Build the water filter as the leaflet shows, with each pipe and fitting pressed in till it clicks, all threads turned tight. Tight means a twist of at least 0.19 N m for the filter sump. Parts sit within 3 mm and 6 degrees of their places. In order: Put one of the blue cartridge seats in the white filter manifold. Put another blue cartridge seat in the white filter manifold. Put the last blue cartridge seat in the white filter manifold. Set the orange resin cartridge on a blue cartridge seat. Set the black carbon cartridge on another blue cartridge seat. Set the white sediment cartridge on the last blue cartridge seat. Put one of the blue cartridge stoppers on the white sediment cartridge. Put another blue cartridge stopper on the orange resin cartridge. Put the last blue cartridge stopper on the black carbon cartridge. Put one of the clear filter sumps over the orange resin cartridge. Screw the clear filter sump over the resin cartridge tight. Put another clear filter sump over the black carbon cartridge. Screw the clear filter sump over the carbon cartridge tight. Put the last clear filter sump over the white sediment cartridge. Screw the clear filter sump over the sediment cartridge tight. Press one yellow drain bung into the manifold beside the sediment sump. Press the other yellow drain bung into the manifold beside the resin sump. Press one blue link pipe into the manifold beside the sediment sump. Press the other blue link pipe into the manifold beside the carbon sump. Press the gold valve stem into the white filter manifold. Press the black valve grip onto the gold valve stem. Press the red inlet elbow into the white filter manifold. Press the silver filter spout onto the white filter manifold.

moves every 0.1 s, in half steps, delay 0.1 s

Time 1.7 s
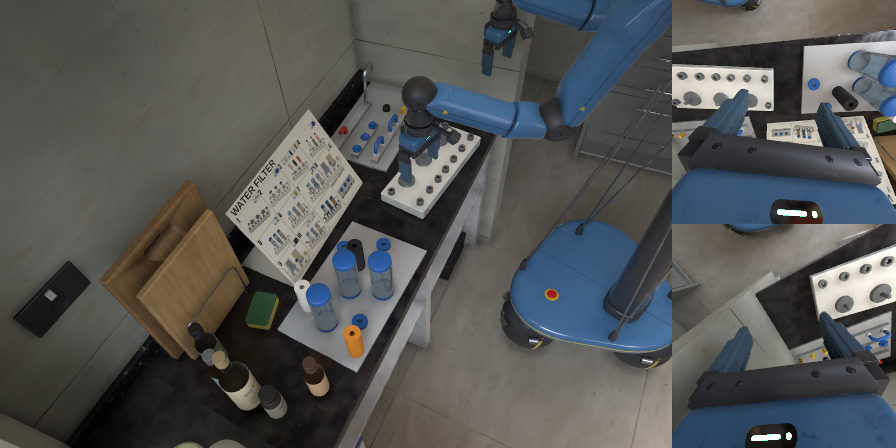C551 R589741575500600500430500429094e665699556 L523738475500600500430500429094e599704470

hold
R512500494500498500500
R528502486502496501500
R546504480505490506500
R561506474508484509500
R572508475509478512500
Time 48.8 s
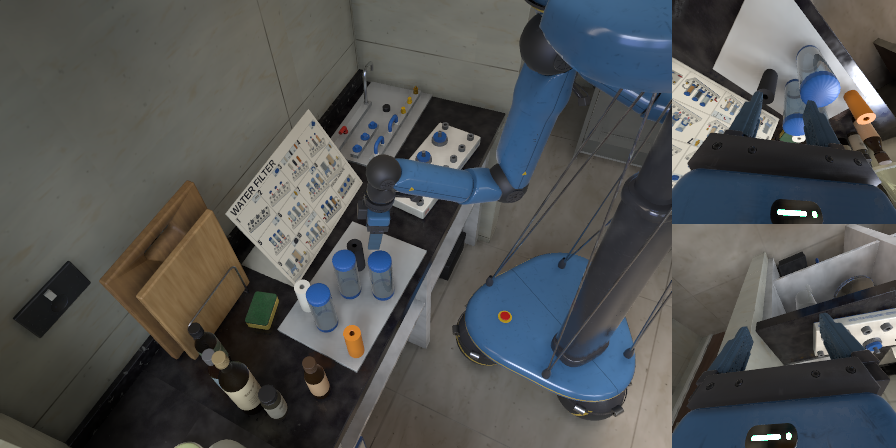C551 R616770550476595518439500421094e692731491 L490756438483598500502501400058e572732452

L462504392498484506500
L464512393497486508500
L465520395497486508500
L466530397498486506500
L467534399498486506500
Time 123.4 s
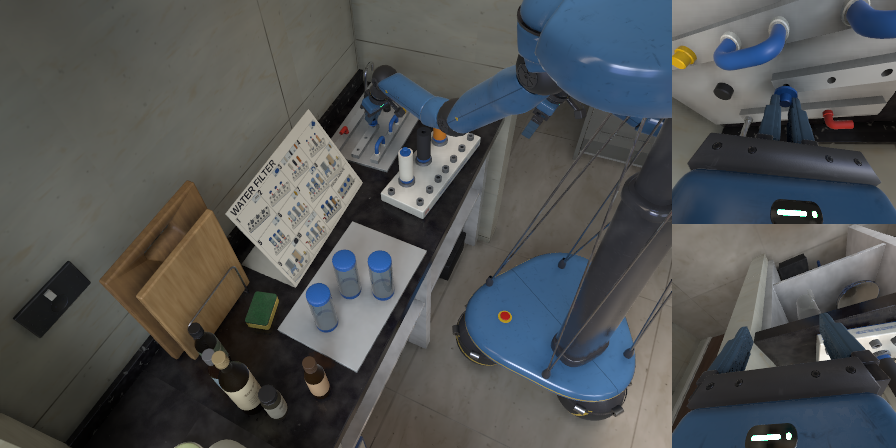C551 R616781549476595518439500421094e692742491 L492791586478592532418501442015e549724502

hold
hold
L498488499
L500478497
L507470491
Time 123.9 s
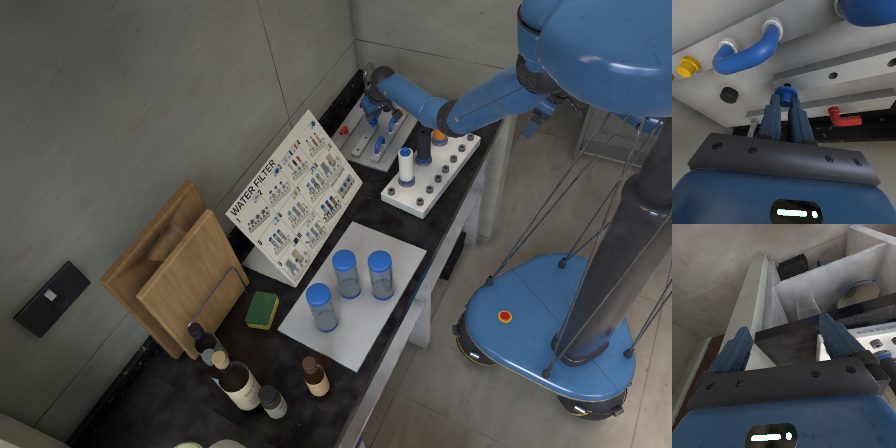C551 R616781550476595518439500421094e692742491 L492790587479592533415500447015e549724502

L516466479
L527462465
L537456453
L545452442
L551448434498502499500
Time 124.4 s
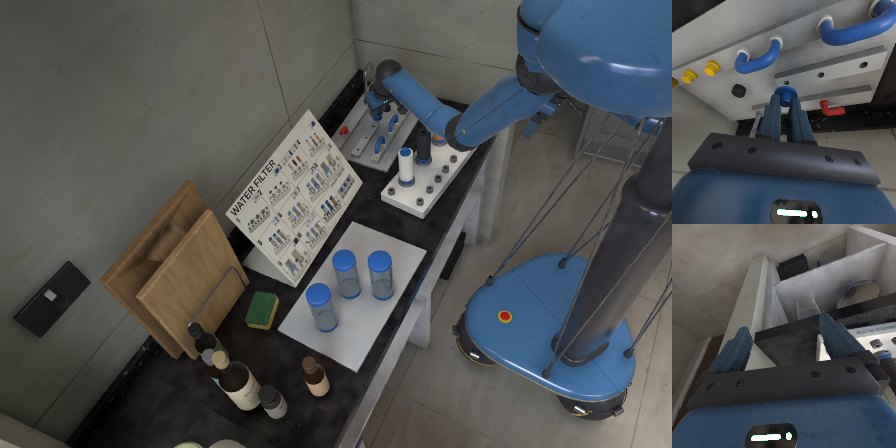C551 R616781550476595518439500421094e692742491 L498780580479592533416500446015e555731493

L554446430
L555446429
L555446429500502500500
L555448429
L555450429
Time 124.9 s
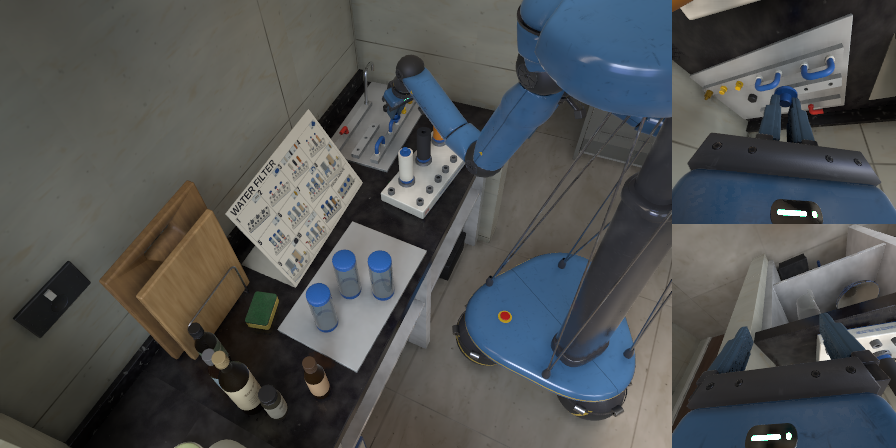C551 R616781550476595518439500421094e692742491 L512765560479592534415500448015e565740478

L555452429
L553462432498502499500
L548474438
L540492452
L529506466
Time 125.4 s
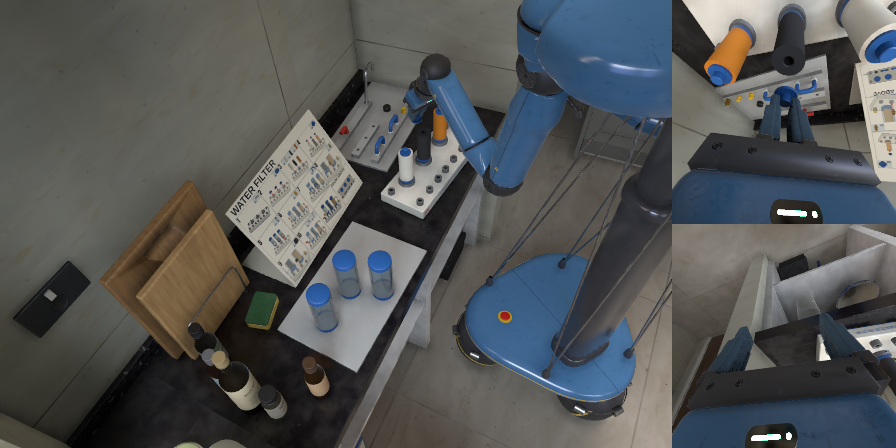C551 R616781549476595518439500421094e692742491 L527754542480592534414500448015e574743465

L515512481
L504508495
L500506500
hold
hold
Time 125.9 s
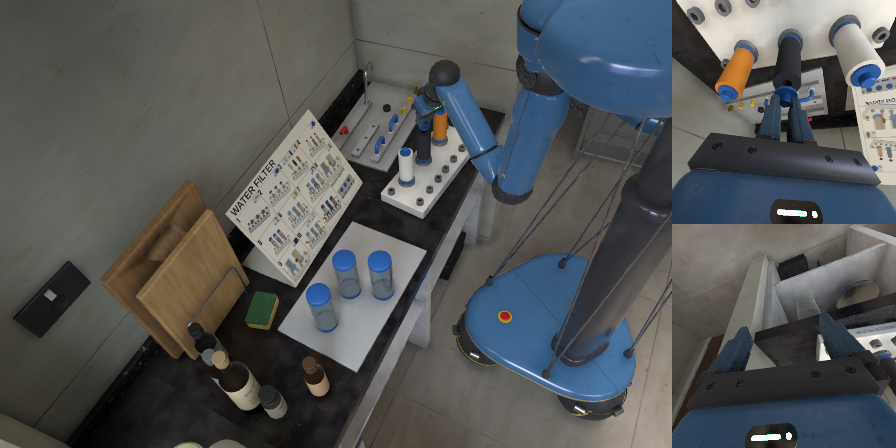C551 R616781549476595518439500421094e692742491 L531755537480592534414500449015e578744459

hold
hold
L499504502
L498510503
L497516500
L498516499
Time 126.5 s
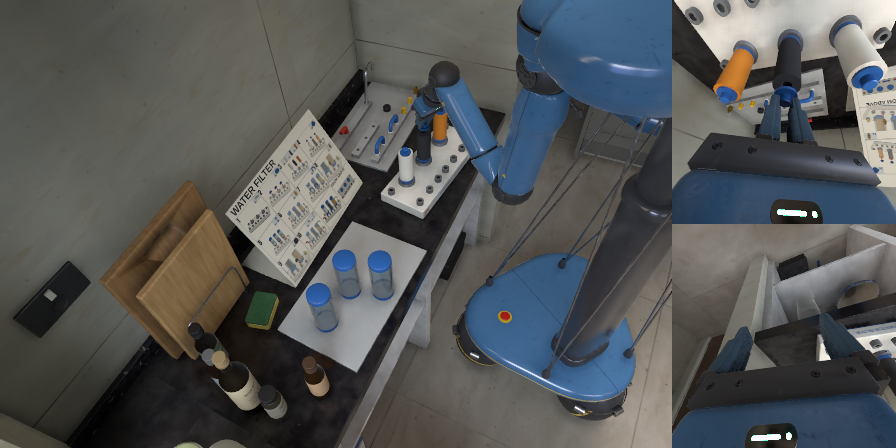C551 R616781549476595518439500421094e692742491 L530757537480592534414500449015e578744459

L500518500
L501518498
L501510498
L500502500
hold
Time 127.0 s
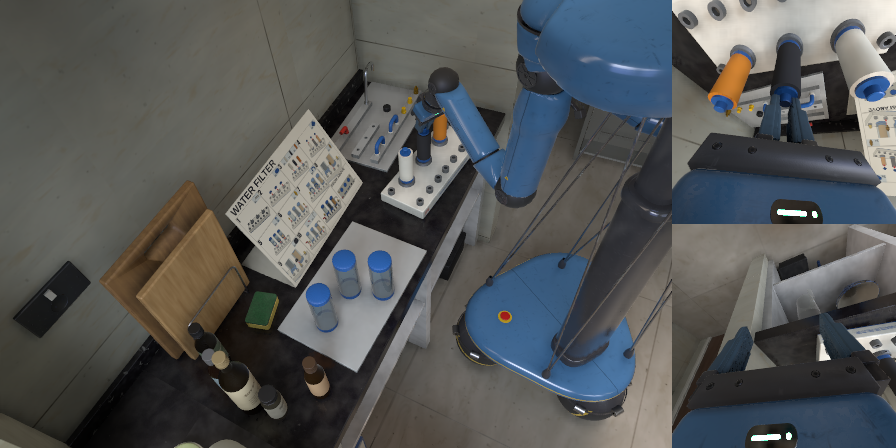C551 R616781549476595518439500421094e692742491 L530761537480592534414500449015e579744457

hold
L500502500500500500513
hold
hold
hold
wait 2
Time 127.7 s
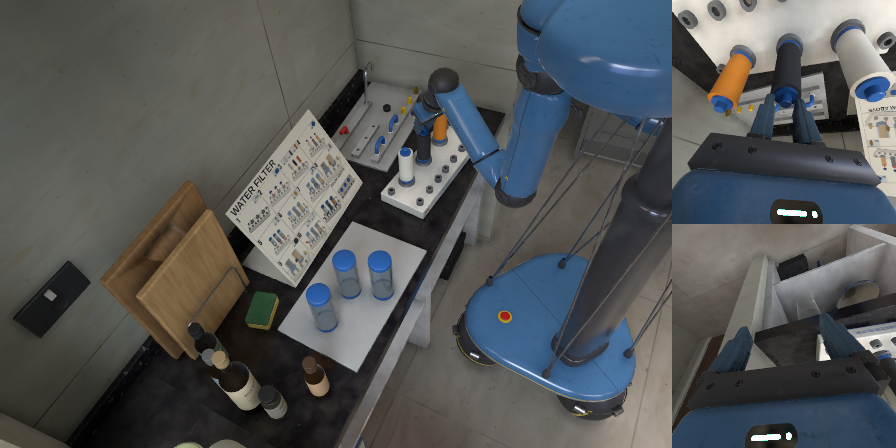C551 R616781549476595518439500421094e692742491 L530761537480592534414500449028e579744457

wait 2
R500496500 L500496500
R500486500e500488500 L500486500e499488502
R500472500e500472500 L500472500e500472500
R500460500e500460500 L500460500e499460502
R500450500e499458502 L500450500e496458505
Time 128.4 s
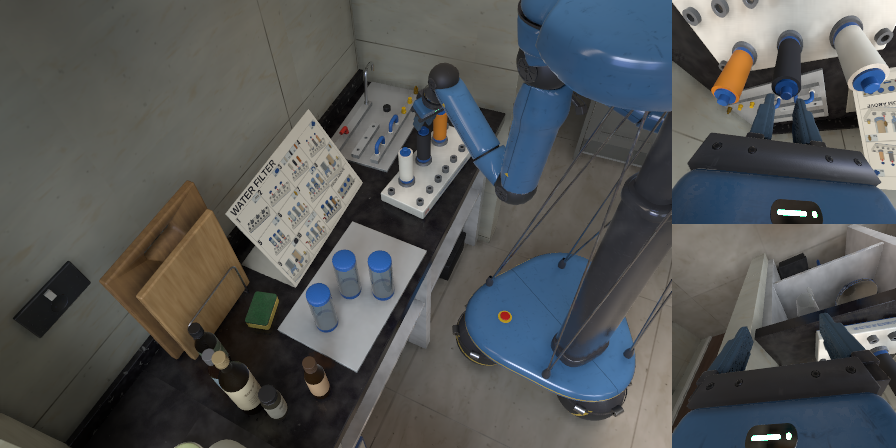C551 R616777550476595518439500421094e692739491 L530757537480592534414500449028e579741457

R500450500e499458502 L500450500e496458505
R500456500e499458502 L500454500e499458502
R500460500e500458500 L500460500e500458500
R500458500e500458500 L500458500e500458500
R500458500e500458500 L500460500e500458500
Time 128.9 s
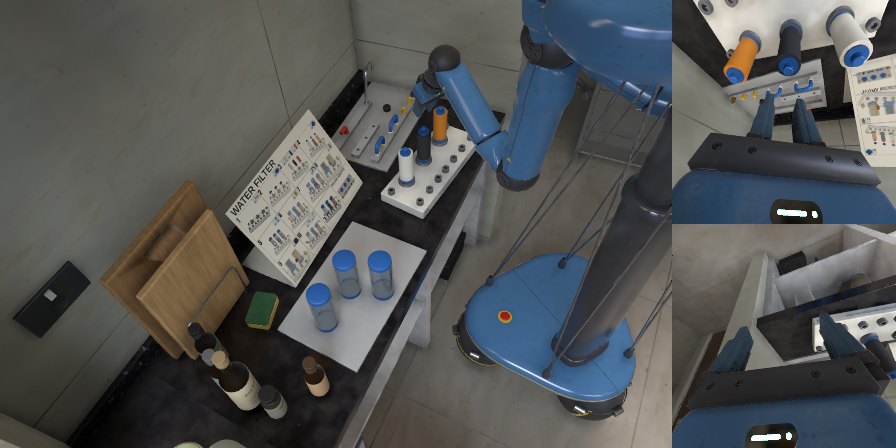C551 R616764550476595518439500421094e692728491 L530744537480592534414500449028e579730458

R500460500e500458500 L500460500e500460500
R501460498e500460500 L501460498e500460500
R501460498e500460500 L500460500e500460500
R500464500e501460498 L500464500e501460498
R500474500e501460498 L500472500e504460495
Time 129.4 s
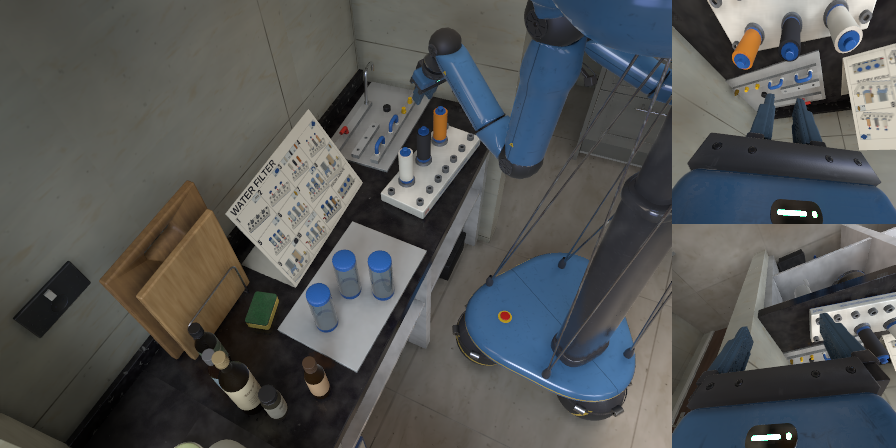C551 R616753549476595518439500421094e692717491 L530732537480592534414500449028e579718458

R500486500e501476498 Le504476495
R500496500
hold
hold
hold
L492502481
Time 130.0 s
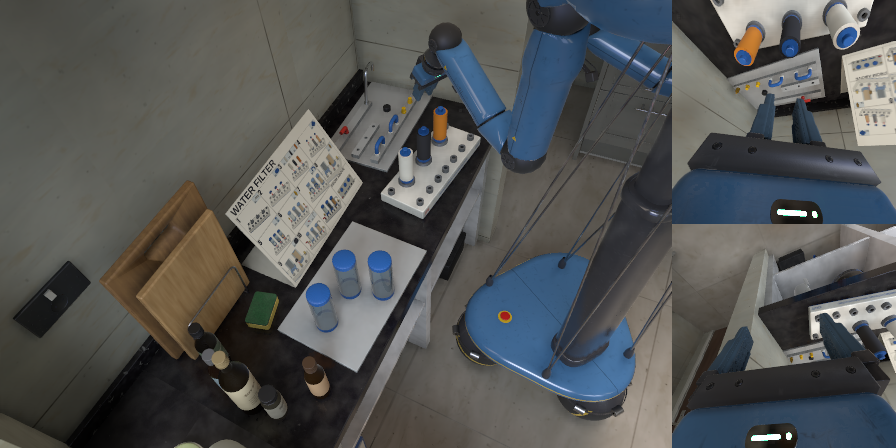C551 R616750550477595518439500421094e692711491 L530730537480592534414500449028e579713457

L484508462498500499500
L475512445497498498500
L470516431497496498540
L465520417494494498540
L463522408491494495540
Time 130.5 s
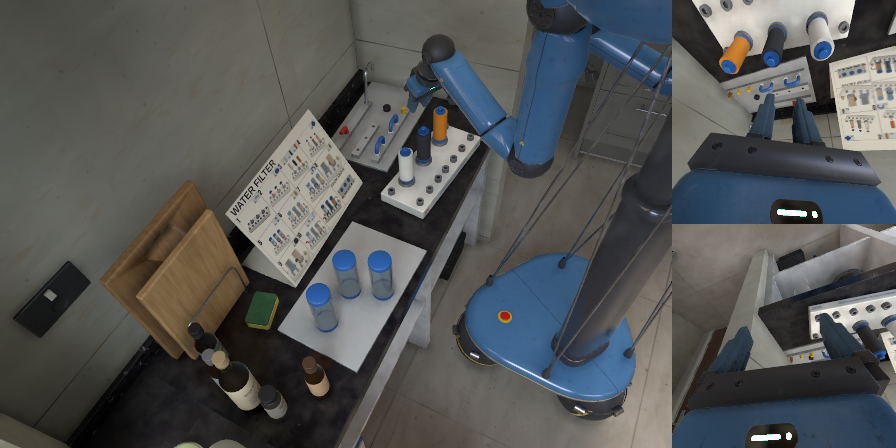C551 R616750550476595518439500421094e692711491 L526732528481593532415501448028e583713452

L462522405489492494540
L464522403489490494540
L466522400489490494529
L469522400489490494500
L472520400489490494500
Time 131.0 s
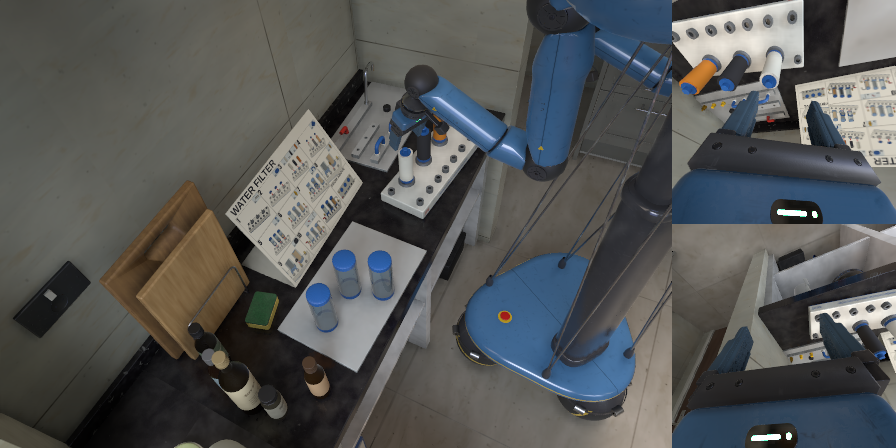C551 R616750550476595518439500421094e692711491 L515739500484596523419501441068e589713450

L473520398489490494500
L473522398491490493500
L473522398491490493500
L473520398489490494500
L473522398489492494500
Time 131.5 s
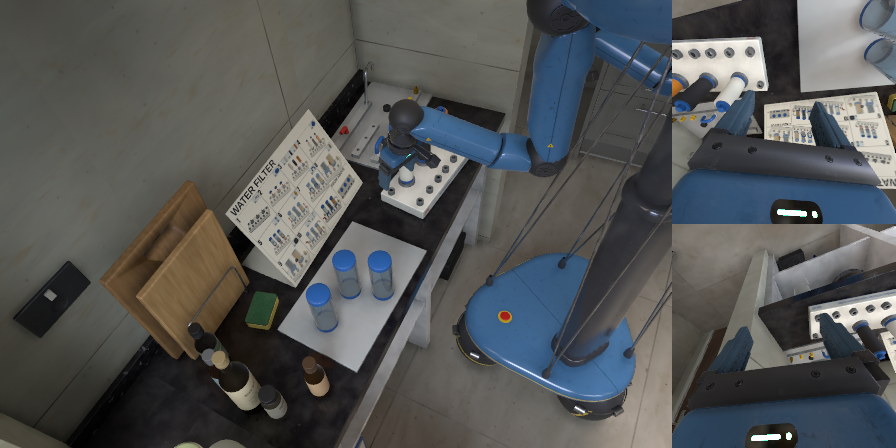C551 R616750550476595518439500421094e692711491 L507745472489598514425501434078e589713453

L473524398491492493500
L472524400491490493500
L472522400489490491500
L472522402491492493500
L471522410491492493500
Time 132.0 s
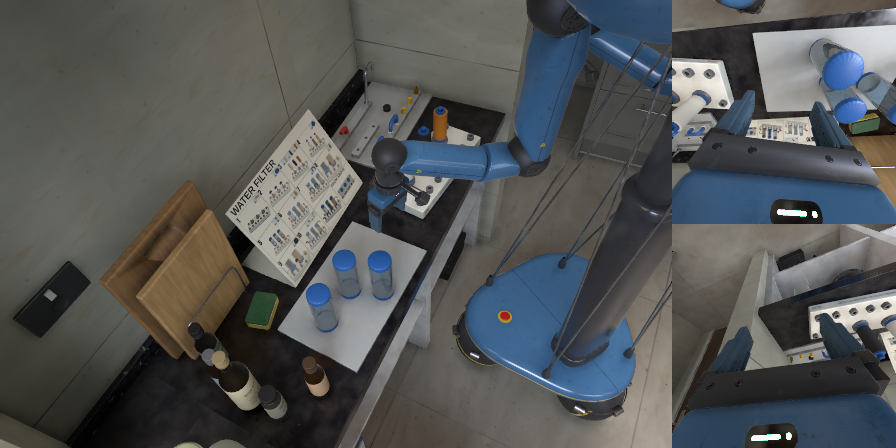C551 R616750550476595518439500421094e692711491 L500751444495600506431501428078e579713454

L474520422492494494500
L479520438494496495500
L486522456495496496500
L492516478
hold
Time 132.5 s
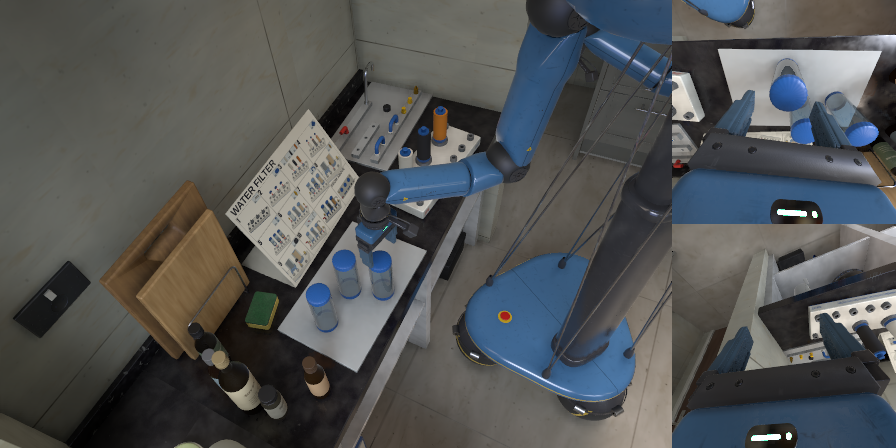C551 R616750549476595518439500421094e692711491 L494758425500600501435501424078e569712450

L500500500497500500500
L500500500
hold
hold
L500510500
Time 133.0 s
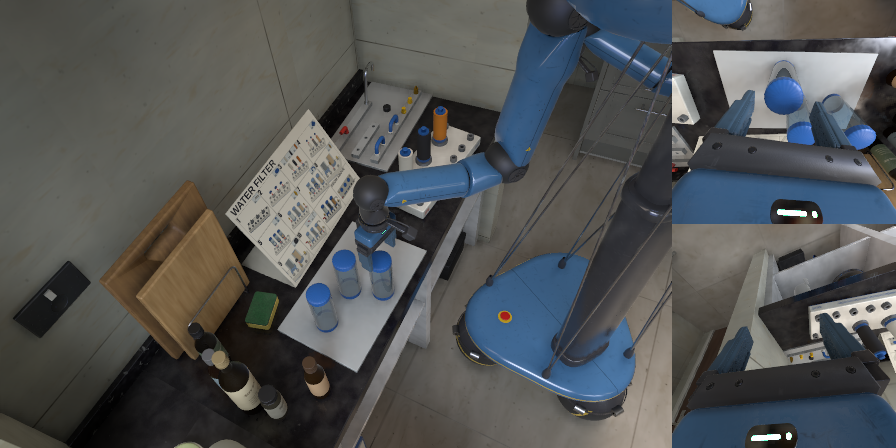C551 R616750550476595518439500421094e692711491 L494759425500600499435500424078e568712450

L499522502502500501500
L499528502
L500532500
L502538501
L502542501
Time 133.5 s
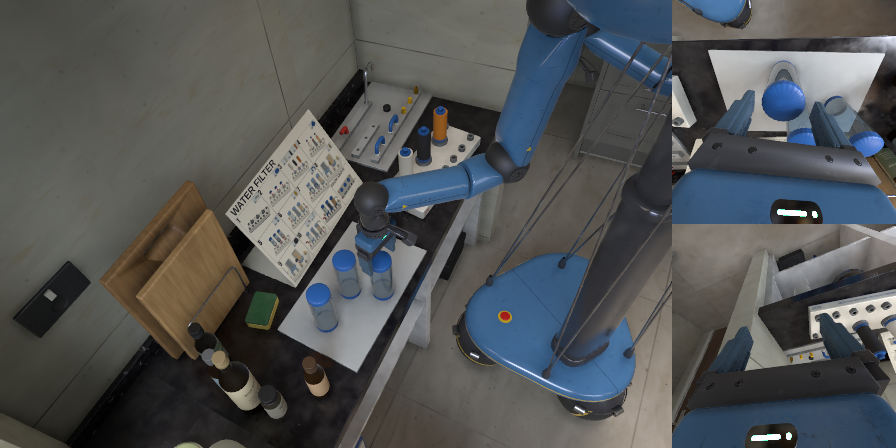C551 R616750550476595518439500421094e692711491 L493764425500600500435500424078e569712450

L500540500
L500534500
L500526500
L500518500
L500508500
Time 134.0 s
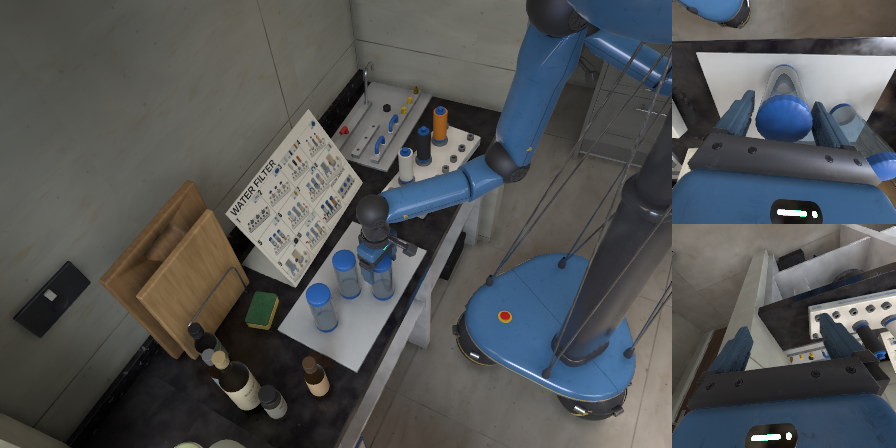C551 R616750550476595518439500421094e692711491 L493775425500600500435500424078e569712450

hold
hold
L500500500500500500460
L500500500500500500460
L500500500500500500460
L500498500500500500460
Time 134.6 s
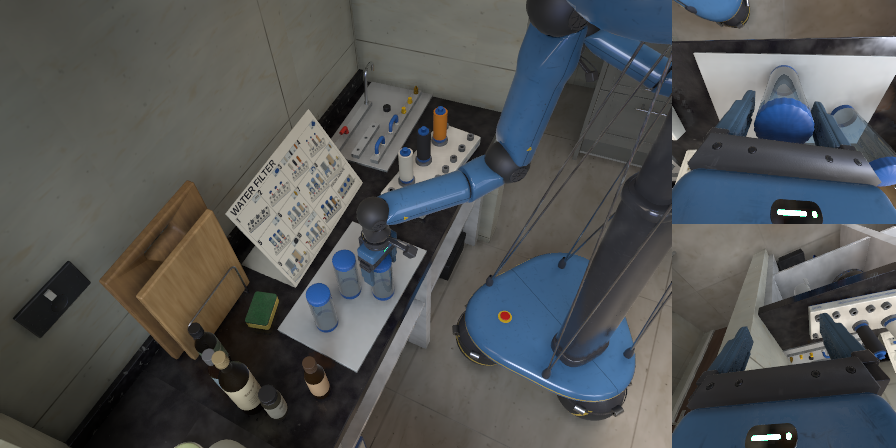C551 R616750550476595518439500421094e692711491 L493776425500600500435500424070e569712450

L501498498500500500490
L501500498500500500490
L500500500500500500490
hold
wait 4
L500486500
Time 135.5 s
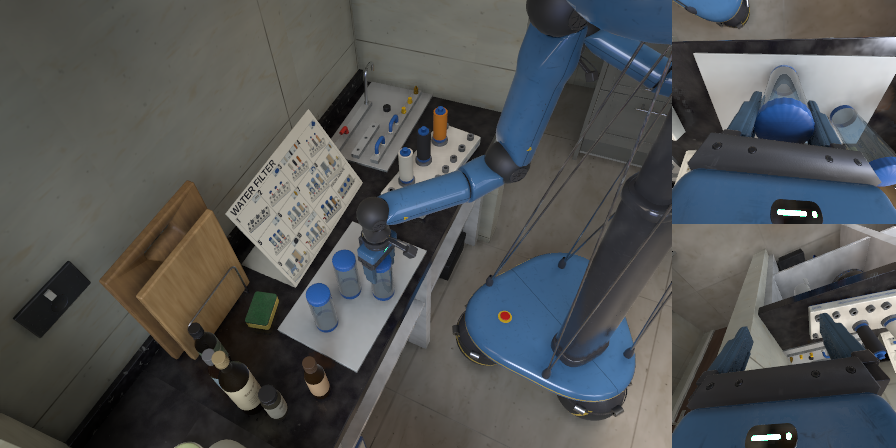C551 R616750550476595518439500421094e692711491 L493776425500600500435500424060e569712450

L502470501
L502460507
L502454517502500501500
L506448535503502502500
L508442555505504504500
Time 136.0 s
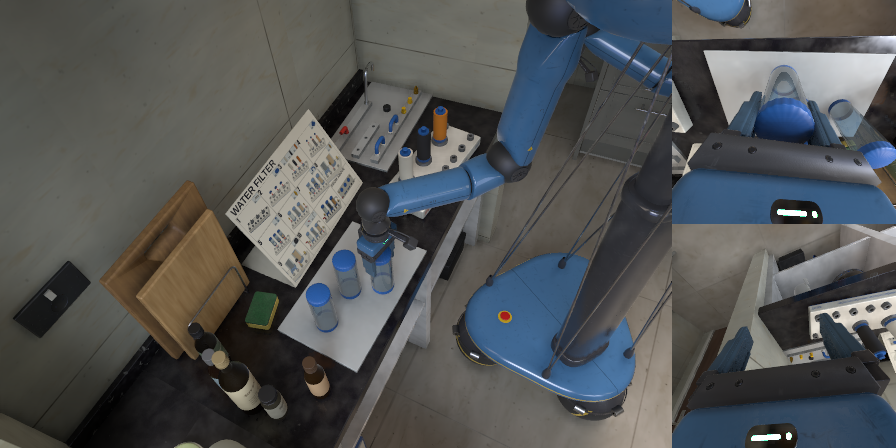C551 R616750549477595518439500421094e692711491 L494768426499600500435500424060e570712451

L511440574505506506500
L514442589507506508500
L518444595509506507500
L519446596509506507500
L521450597508508506500
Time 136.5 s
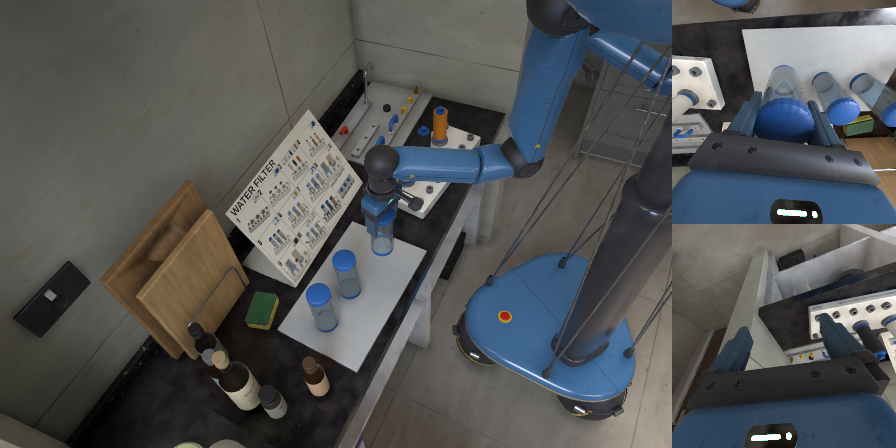C551 R616750550477595518439500421094e692711491 L497752447493600506431499427060e578713454

L524452597508508506500
L528454598508506506500
L530458599508506506500
L534462600509508505500
L537464599509508505500
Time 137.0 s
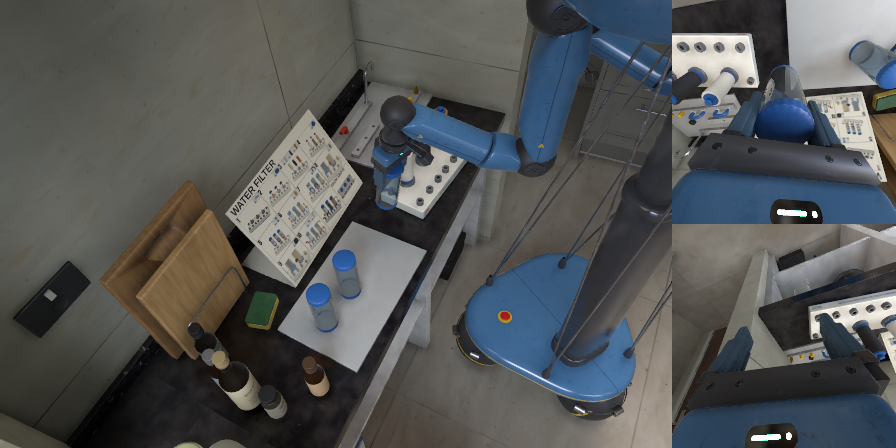C551 R616750550477595518439500421094e692711491 L503740471488599511427499431060e584713454

L541466597508508503500
L546470597508508503500
L549474596505508504500
L552478596505508504500
L554482597506508502500
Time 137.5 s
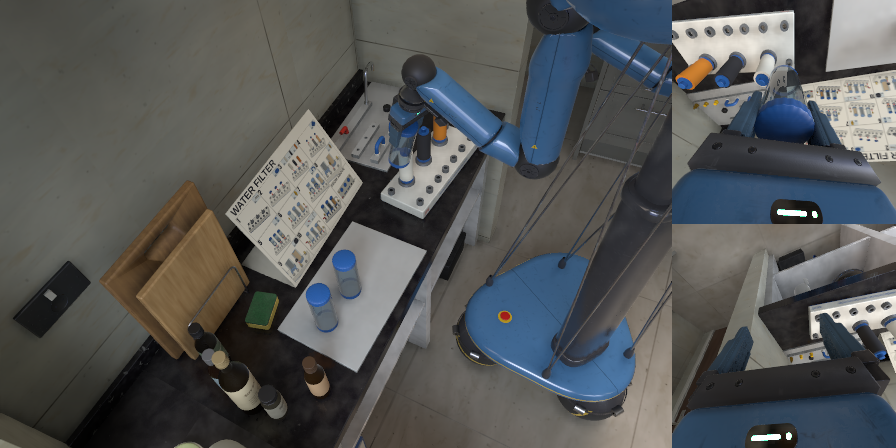C551 R616750550477595518439500421094e692711491 L516731500484597518422499437060e584713452

L554486597506508502500
L558490595504508501500
L562494593503508500500
L563496592503508500500
L563498589503508500500
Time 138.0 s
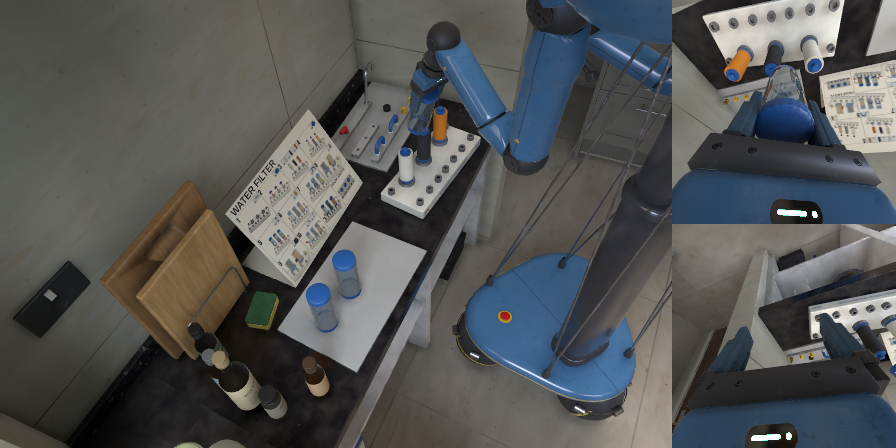C551 R616750550477595518439500421094e692711491 L532727526484596522418499443060e580713456

L563502582503506500500
L559504571503506500500
L547508557
L532512540503504500500
L517512521
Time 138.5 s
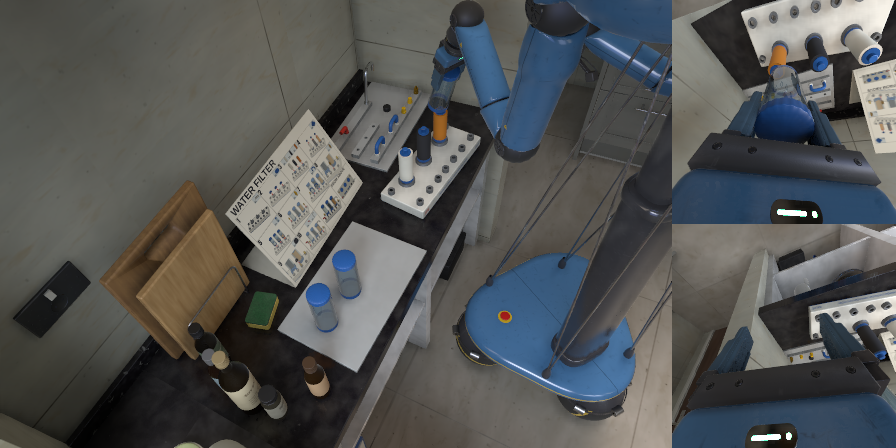C551 R616750550477595518439500421094e692711491 L548728546484596525415500447060e577712465

L505508506
L500504500
L500502500
hold
L500500500
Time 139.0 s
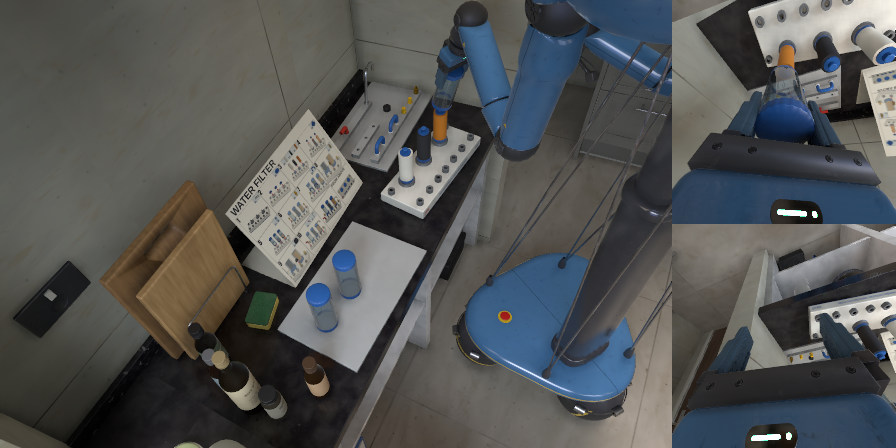C551 R616750549476595518439500421094e692711491 L550730549485595526414500449060e578712466

hold
hold
L497504500
L496512502499500502500
L498518503497500500500
L498524506494500498500
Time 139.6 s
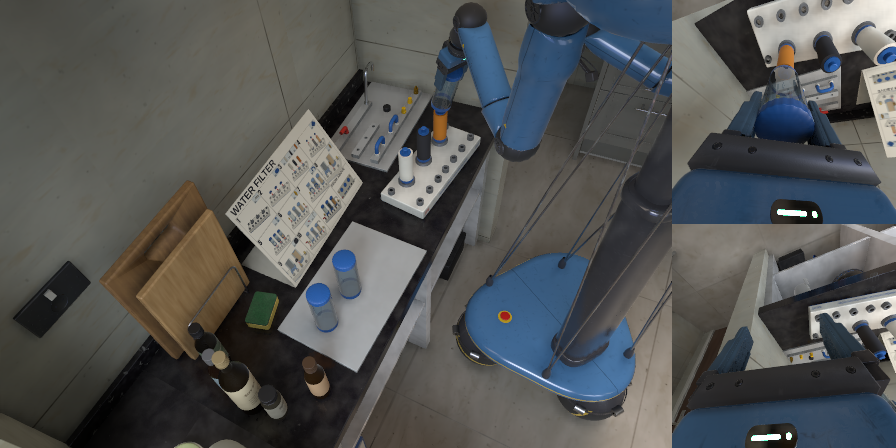C551 R616750550476595518439500421094e692711491 L550732549485595525414500448060e578712466

L495536509492500494500
L494548511491500493500
L492554514486500492500
L489554517485500491500
L489556517483500489500
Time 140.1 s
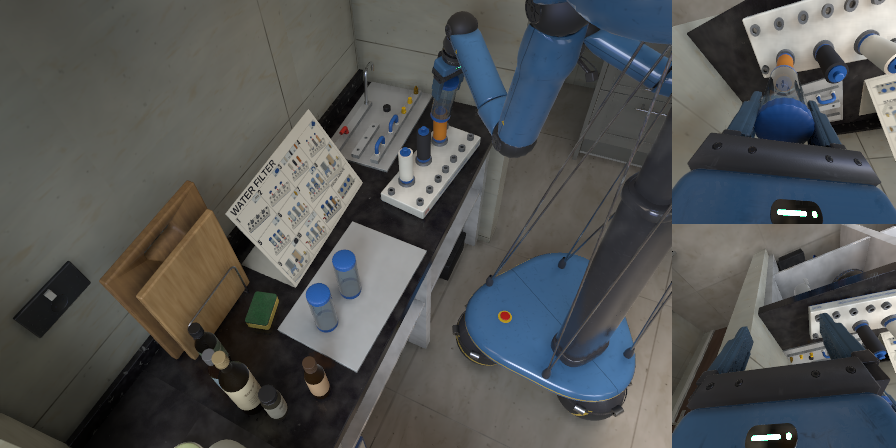C551 R616750550476595518439500421094e692711491 L548743552490598517414500448060e576712470

L492558514483500489500
L494554511485500491500
L495550506488500493500
L498544503
L500536500
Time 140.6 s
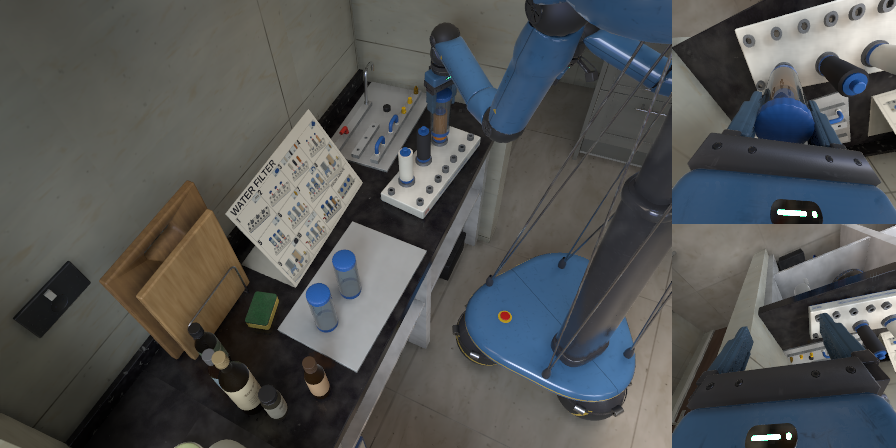C551 R616750550476595518439500421094e692711491 L546758555498600502414500449060e572709479

L501528498
L501522498500500500500
L500512500
hold
hold
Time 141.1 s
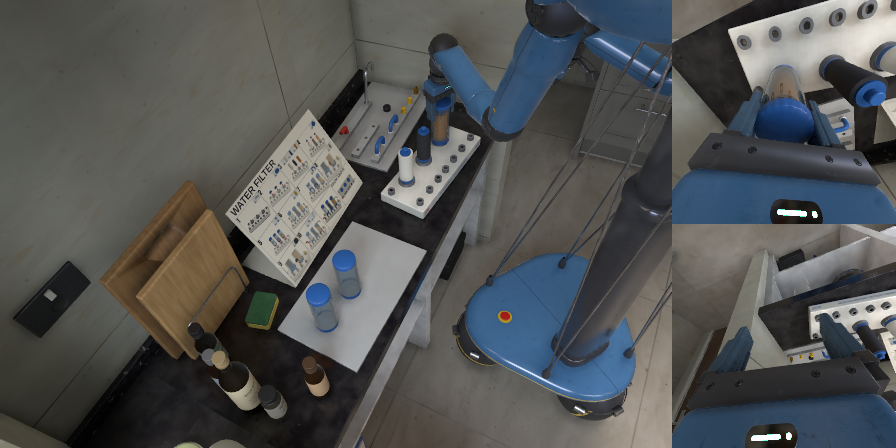C551 R616750549476595518439500421094e692711491 L546766555499600501414500449060e572709479

L500502500500542500500
L500502500500586500500
L500502500500602500500
L500502500500602500500
L500502500500602500500
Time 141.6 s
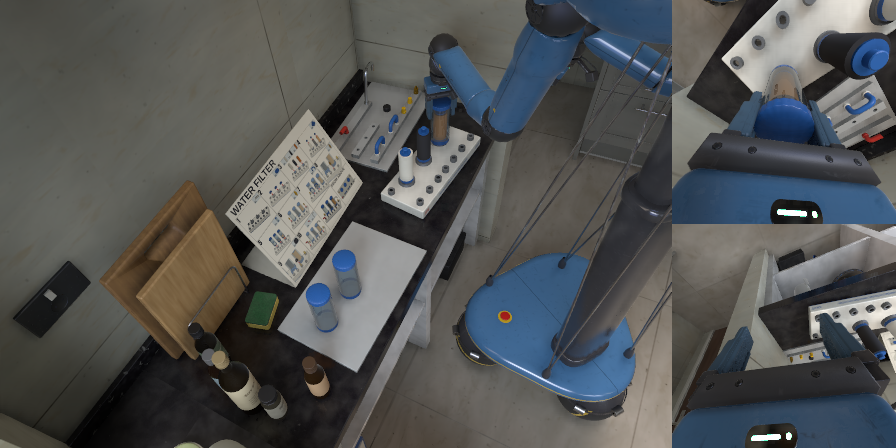C551 R616750549476595518439500421094e692711491 L546766556500600501400500497060e572709479

L498502499500602500500
L498502499500602500500
L498502499500602500500
L497502500500602500500
L497502500500602500500
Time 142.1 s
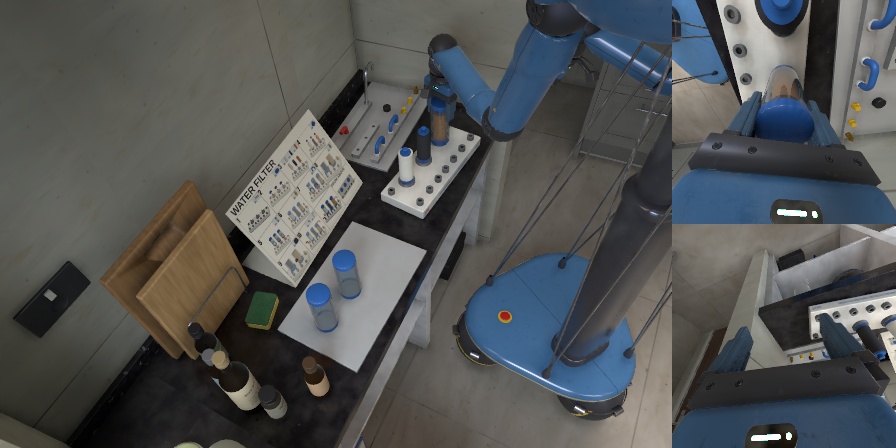C551 R617750550476595518439500421094e692711491 L547766555501600501440500580060e572709479

L497502500500604500500
L497502500500604500500
L497502500500602500500
L497502500500602500500
L496502502500602500500
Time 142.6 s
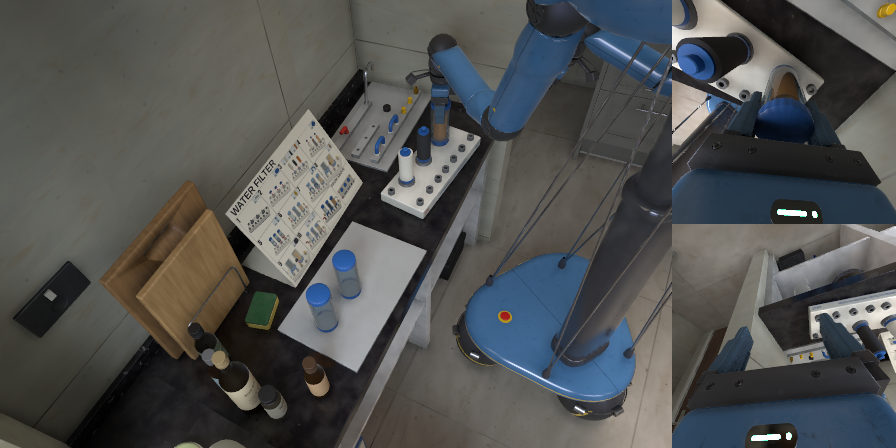C551 R616750549476595518439500421094e692711491 L547767555501600500532500595060e572709480

L496502502500596500500
L498502503500560500500
L498502503500522500500
hold
hold
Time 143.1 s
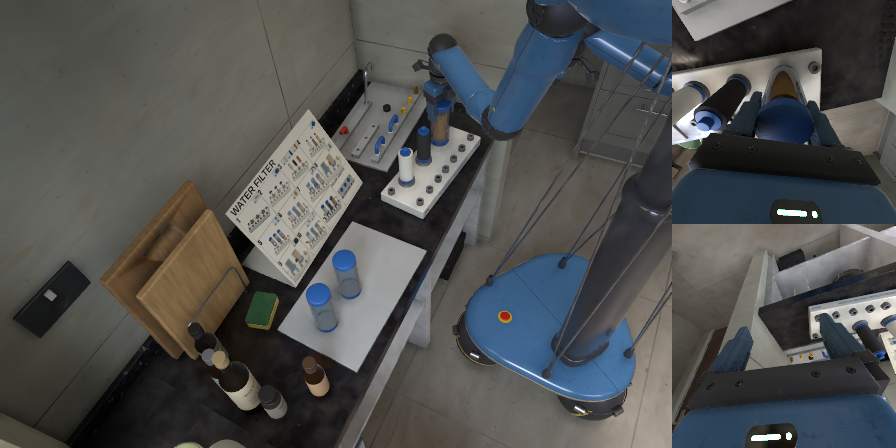C551 R616750549476595518439500421094e692711491 L546767555501600499583500556060e572709480

L498502503500500500511
hold
hold
hold
L500500500500494500500
L501498498500456500500
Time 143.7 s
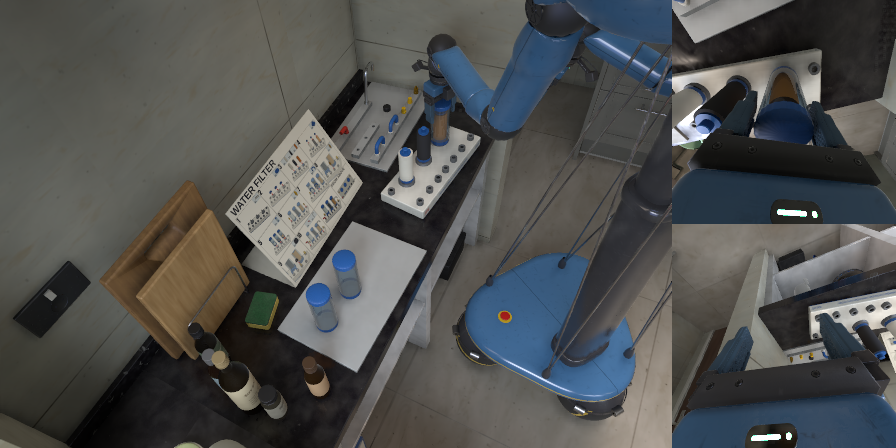C551 R616750550477595518439500421094e692711491 L546767556501600499583500556071e572709480

L501498498500414500500
L500498500500396500500
L500500500500392500500
L500500500500392500500
L500500500500392500500
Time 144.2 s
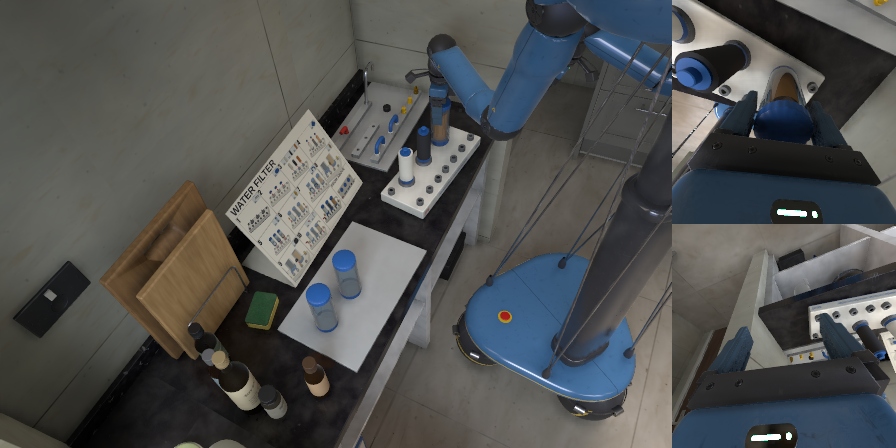C551 R616750549476595518439500421094e692711491 L546767555501600500523500597071e572709480

L500500500500392500500
L500500500500392500500
L500498500500392500500
L500498500500392500500
L500500500500392500500
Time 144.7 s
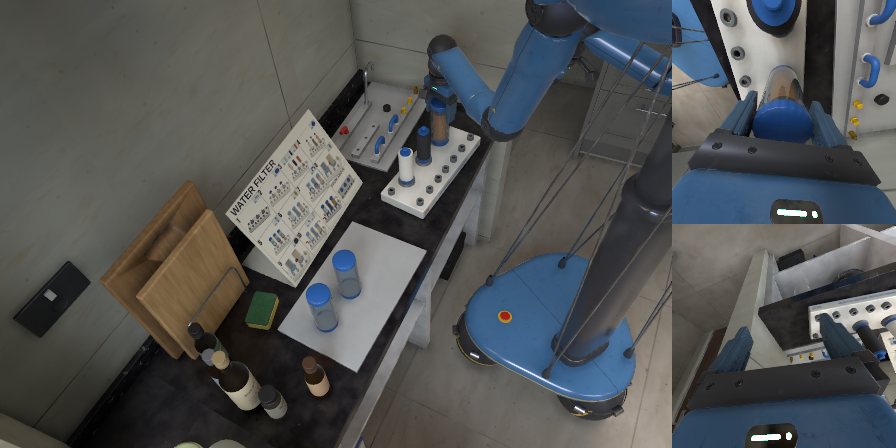C551 R616750550476595518439500421094e692711491 L546767556500600501429499570071e572709479

L500500500500392500500
L501500498500392500500
L501500498500392500500
L500500500500392500500
L500498500500392500500
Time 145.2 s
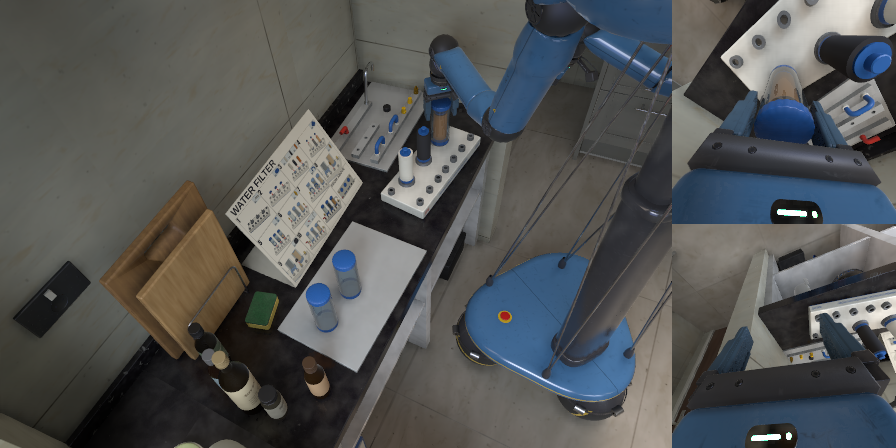C551 R616750550476595518439500421094e692711491 L546767555499600501403499475071e573709479

L500498500501392498500
L500500500501392498500
L500500500500392500500
L500500500500394500500
L501500498500394500500
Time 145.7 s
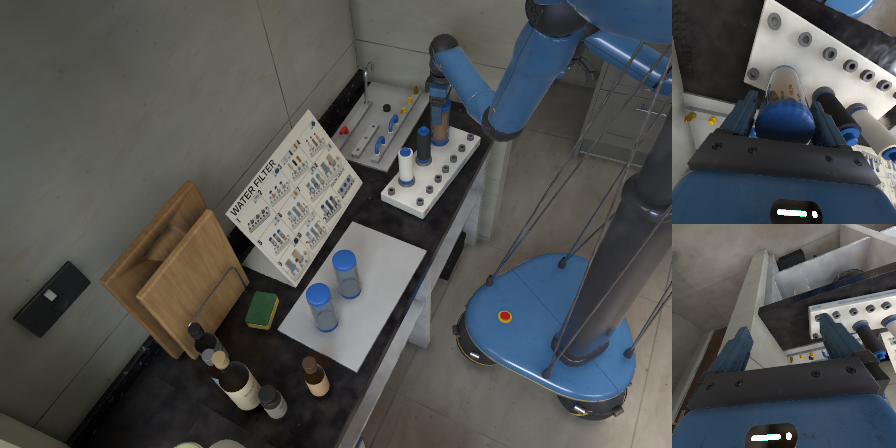C551 R616750550476595518439500421094e692711491 L546767555499600500463500407071e572709480

L501498498500392500500
L500498500500392500500
L500500500500392500500
L500500500500392500500
L500498500500392500500
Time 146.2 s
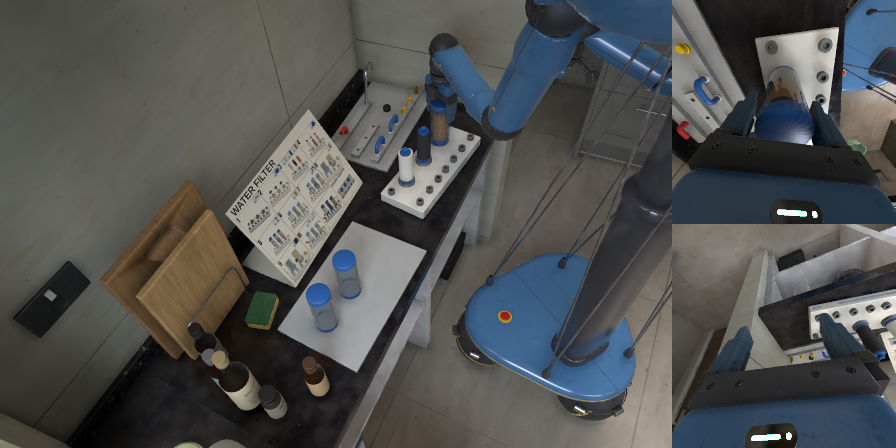C551 R616750550476595518439500421094e692711491 L546767555499600499567500426071e572709480

L500498500500392500500
L500500500500400500500
L500500500500438500500
hold
hold
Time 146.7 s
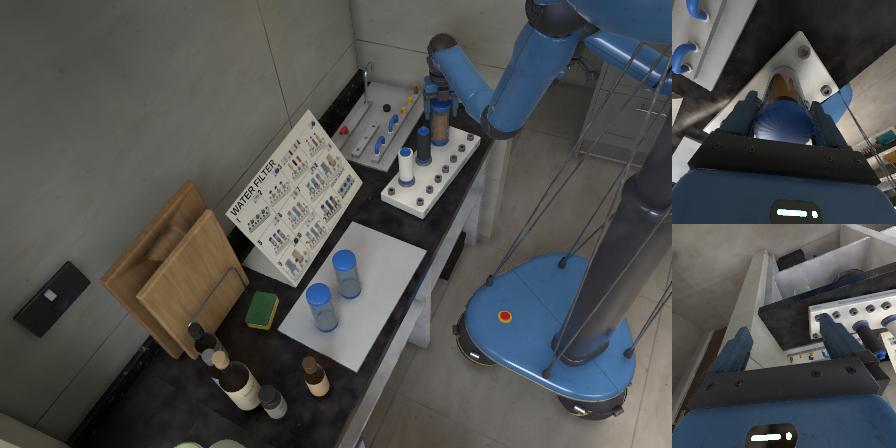C551 R616750550476595518439500421094e692711491 L546767555500600499600500505071e572709481

L501500498500500500500
hold
hold
L500498500500500500481
hold
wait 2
